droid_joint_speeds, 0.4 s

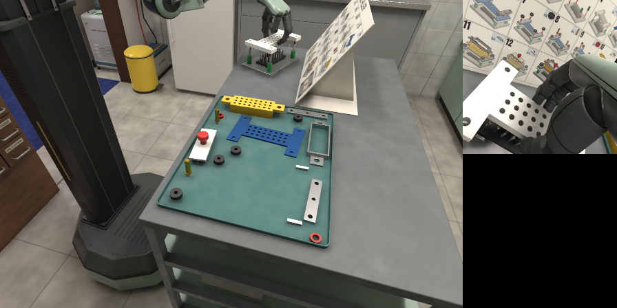R joints -59 29 79 -37 -99 71, 495 454 986, 0 -1 -100, 93 -37 0, 49, tips 20 21 149, 31 89 150, 8 89 149, -13 51 67. Torso joints 768. Camera 703 -604 1370, -24 70 -68, 94 34 1

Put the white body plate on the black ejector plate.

[0.00, 0.00, -0.03, 0.00, 0.02, 0.02, 0.71, 0.000, 0.000, 0.000, 0.000, 0.000, 0.000, 0.000, 0.000, 0.000, 0.000, 0.000, 0.000, 0.000]
